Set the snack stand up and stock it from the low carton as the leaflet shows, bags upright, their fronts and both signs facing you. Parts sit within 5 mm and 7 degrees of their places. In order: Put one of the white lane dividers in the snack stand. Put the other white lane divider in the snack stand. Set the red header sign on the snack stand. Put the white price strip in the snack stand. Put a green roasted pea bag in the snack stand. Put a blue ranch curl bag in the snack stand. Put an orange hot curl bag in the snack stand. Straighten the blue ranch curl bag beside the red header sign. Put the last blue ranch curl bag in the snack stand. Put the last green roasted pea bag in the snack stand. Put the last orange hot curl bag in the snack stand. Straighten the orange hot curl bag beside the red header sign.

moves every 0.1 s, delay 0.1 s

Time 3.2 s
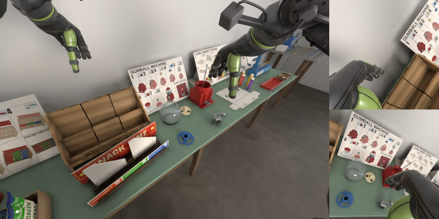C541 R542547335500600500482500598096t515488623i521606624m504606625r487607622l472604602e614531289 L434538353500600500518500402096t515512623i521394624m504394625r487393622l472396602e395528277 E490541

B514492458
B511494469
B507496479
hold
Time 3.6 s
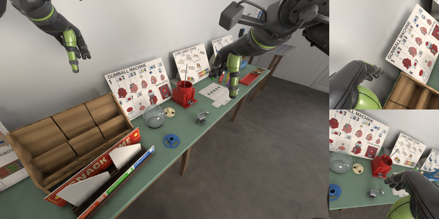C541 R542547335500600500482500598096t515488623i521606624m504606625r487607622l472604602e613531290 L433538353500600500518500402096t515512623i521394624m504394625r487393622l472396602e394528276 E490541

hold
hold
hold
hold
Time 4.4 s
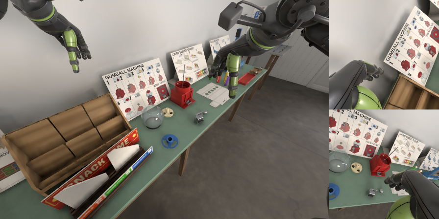C541 R542547335500600500482500598096t515488623i521606624m504606625r487607622l472604602e613531290 L434538353500600500518500402096t515512623i521394624m504394625r487393622l472396602e395528278 E490541

hold
R502501498500498500500 L501503497500499501500t500497501i500503501m500504500r500504500l500502501
R506504498500496500500 L504509495499497502500t500489501i500512501m500512500r500512500l500509505
R511507497500493500500 L508517491497495504500t500488501m500512500r500512500l500508504
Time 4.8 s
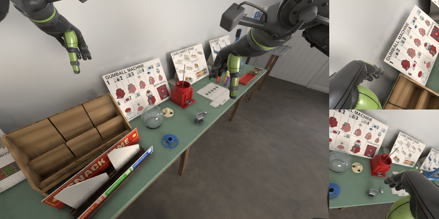C541 R543548335501600500480500598096t515488623i521606624m504606625r487607622l472604602e615532289 L434540353499600499520500402095t515509624i521399625m504398625r488398622l472398604e395529278 E490541

R516510496500490500500 L511524487496494505500t500487500i500512500m500512500r500512500l500507503
R522514495500487501500 L515533484495491507500t500489500i500510500m500512500r500512500l501511503
R526517494500485501500 L517539481495489509500t500488500i500512500m500512500r500512500l500513502e508501507
R528518494500484501500 L519543480494489510500t500486500i500511500m500512500r500512500l500512501e511490505
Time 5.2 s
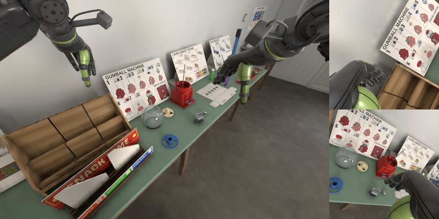C541 R552554334500600500462500593096t515488623i521606624m504606625r487607622l472604602e623541280 L440554346489599492533496406064t515493624i521414626m504414625r488414622l473414610e397531280 E490541

R527517494500483501500 L519543479493488509500t500488500i500511500m500511500r500511500e516484506
R522515495500485500500 L519544479493488509500t500498500i500501500m500501500r500505500e522482509
R517512496500489500500 L518545479493488510500t500494499i500503499m500502499r500504500l500502499e528482511
R512508497501492500500 L517544480494488510500t500501500i500501500m500501500r500502500e534483513
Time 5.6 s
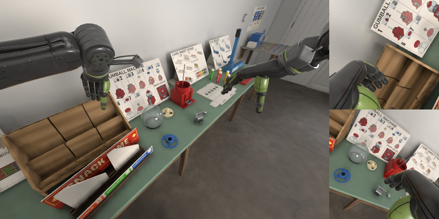C541 R562561332500600500443500582096t515488623i521606624m504606625r487607622l472604602e628548269 L447573338477595479550493414048t515484624i521421625m504421625r488423622l473422609e405523284 E490541

R507505498500495500500 L517544480494488509500t500496500i500505500m500504500e539486515
R503501498500498500500 L518543480494488509500t500499500i500503500m500503500e541495518
L516542481494488509500t500496500i500501500m500501500e538508520
L514537483495490507500t500501500i500501500
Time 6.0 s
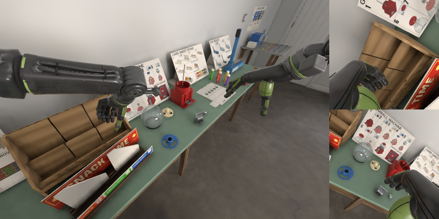C541 R565563332500600500439500580096t515488623i521606624m504606625r487607622l472604602e629549267 L454590330470590468564494423041t515481624i521426625m504425625r488425622l473423609e418520289 E490541

R498498499 L511529486496492506500t499500500m500501500
L507519489497495504500t500501500
L504512493498497502500
L501505496499498501500i500499500
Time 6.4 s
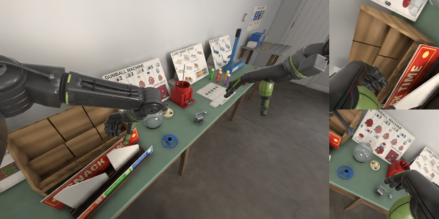C541 R565562332500600500440500580096t515488623i521606624m504606625r487607622l472604602e629549267 L458601325467585460572495431040t515481624i521426625m504425625r488425622l473423609e428527295 E490541

hold
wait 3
R499499498
R498498497 L499498498
hold
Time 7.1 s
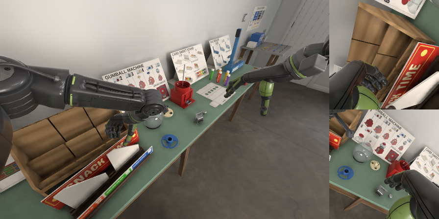C541 R564562331500600500440500580096t515488623i521606624m504606625r487607622l472604602e629549267 L458602324467585459573495432040t515481624i521425625m504426625r488425622l473423609e429528296 E490541

hold
hold
L498503498t500495500i500505500m500505500r500505500l500506500
L497508497
L495515494i500505500r500505500l500506500
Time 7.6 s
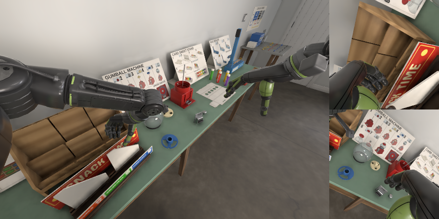C541 R564562331500600500440500580096t515488623i521606624m504606625r487607622l472604602e629549267 L458603324467585459573495432036t515479624i521428625m504428625r488427622l473426609e429529296 E490541

L494520491500500499500t500496500i500505500m500505500r500505500l500505500
L492521489t500496500i500505500r500505500l500505500
L492519489i500505500m500504500r500505500l500505500
L494514492t500496500i500505500m500505500r500505500l500505500e499505501
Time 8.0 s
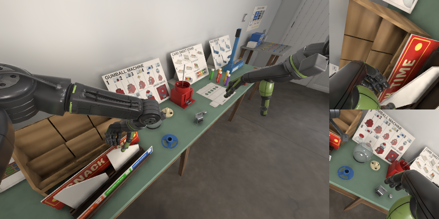C541 R564562331500600500440500580096t515488623i521606624m504606625r487607622l472604602e629549267 L456612320468585459573495432025t515474624i521434625m504433625r488433622l473432609e426534297 E490541

L496508495t500496500i500505500r500505500l500504500
Lt500496500i500505500m500505500r500505500l500504500
L499500498t500496500i500505500m500505500r500505500l500504500
Lt500496500i500505500m500505500r500505500l500504500
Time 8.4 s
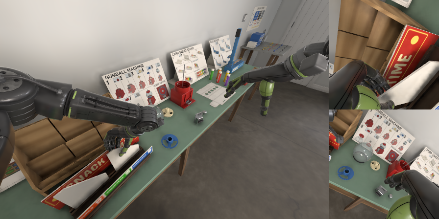C541 R564562331500600500440500580096t515488623i521606624m504606625r487607622l472604602e629549267 L455615319468585459573495432016t515470624i521439625m504438625r488439622l472437609e426534297 E490541

Lt500496500i500506500m500505500r500505500l500504500
Lt500495500i500506500m500505500r500505500l500504500
Lt499495500i500506500m500505500r500505500l500504500
L499499499t499495500m500505500r500505500l500504500
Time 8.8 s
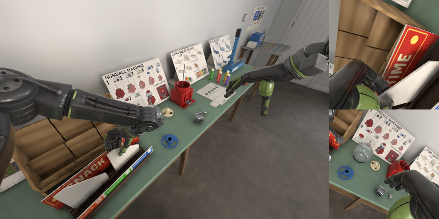C541 R564562331500600500440500580096t515488623i521606624m504606625r487607622l472604602e629549267 L454615319468585459573495432004t516465624i521446626m504445625r488445622l472442609e426534297 E490541

Lt500498499i500503499m500500499r500506500l500507500
Lt501491497i500506497m500500499
Lt502485494i499509496m500502498
Lt502482494i499509496r500503499
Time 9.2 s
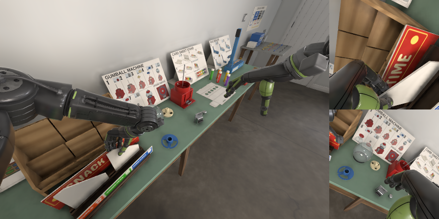C541 R564562331500600500440500580096t515488623i521606624m504606625r487607622l472604602e629549267 L454615319467585459573495432001t515463624i521448626m504447624r487451622l472449609e426534297 E490541

Li499510496m500503499r501504498
Ll500501500 E502500
E518504
Lt501484494 E544509
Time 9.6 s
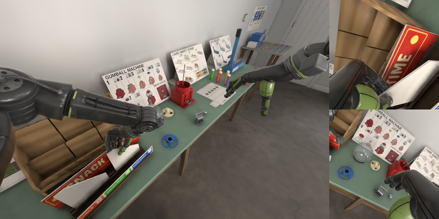C541 R566562330500600500441500581096t515488623i521606624m504606625r487607622l472604602e630549265 L456615320467585459572495430000t516462624i522448626m504448624r488451622l472451609e427534298 E491541

E567514
E572515
E554512
hold
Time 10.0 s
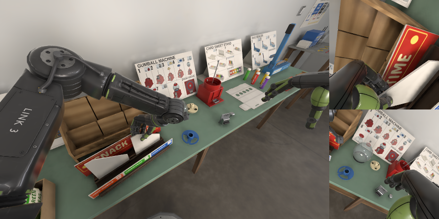C544 R591561310500600500465500594096t515488623i521606624m504606625r487607622l472604602e635547230 L482614329457585470550495414000t516462624i522448626m504448624r488451622l472451609e449533317 E507544

hold
hold
hold
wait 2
L499496499
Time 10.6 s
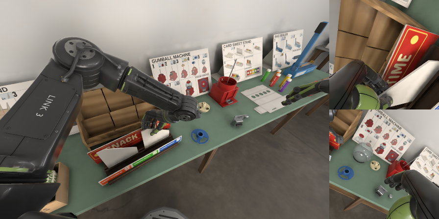C545 R594561306500600500469500595096t515488623i521606624m504606625r487607622l472604602e635547224 L486613330456585471546495412000t516462624i522448626m504448624r488451622l472451609e452532319 E509545

L499492499
L499485499500500500500
L499479499500501500500
L499473499500503500500
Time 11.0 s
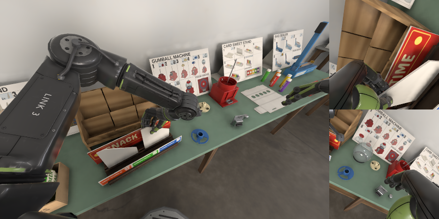C545 R594561306500600500469500595096t515488623i521606624m504606625r487607622l472604602e635547224 L487609330456585472546495411000t516462624i522447626m504448624r488451622l472451609e452531318 E509545

L499469499500505499500
L499465499500509499500
L499464499499513499500e488477491
L499464499499516498500e486472487
